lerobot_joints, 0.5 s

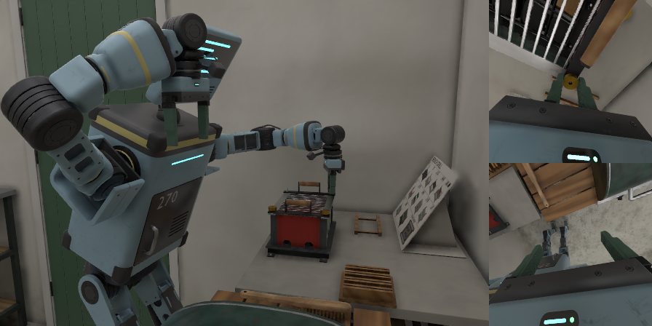R joints 160 54 -90 110 -47 115 -114, 325 -266 442, 0 0 -100, 0 -100 0, 110. L joints 109 74 -82 93 90 -96 -139, 467 495 162, 0 0 -100, -38 92 0, 27. Torso joints 450. Base. Camera 772 -968 532, -41 90 -18, 91 41 -2
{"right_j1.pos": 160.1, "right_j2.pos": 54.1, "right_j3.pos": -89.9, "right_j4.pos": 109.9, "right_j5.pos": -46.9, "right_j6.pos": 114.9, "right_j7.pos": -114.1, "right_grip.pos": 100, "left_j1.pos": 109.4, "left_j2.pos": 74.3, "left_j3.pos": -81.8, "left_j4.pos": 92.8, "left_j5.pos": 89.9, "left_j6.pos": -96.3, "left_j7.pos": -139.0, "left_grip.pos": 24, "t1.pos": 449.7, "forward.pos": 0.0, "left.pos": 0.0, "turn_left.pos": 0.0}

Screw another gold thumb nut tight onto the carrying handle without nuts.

{"right_j1.pos": 159.9, "right_j2.pos": 54.1, "right_j3.pos": -90.0, "right_j4.pos": 110.0, "right_j5.pos": -46.9, "right_j6.pos": 114.8, "right_j7.pos": -114.1, "right_grip.pos": 100, "left_j1.pos": 110.8, "left_j2.pos": 74.2, "left_j3.pos": -83.8, "left_j4.pos": 92.7, "left_j5.pos": 90.3, "left_j6.pos": -95.7, "left_j7.pos": -163.2, "left_grip.pos": 0, "t1.pos": 450.3, "forward.pos": 0.0, "left.pos": -0.1, "turn_left.pos": 0.0}
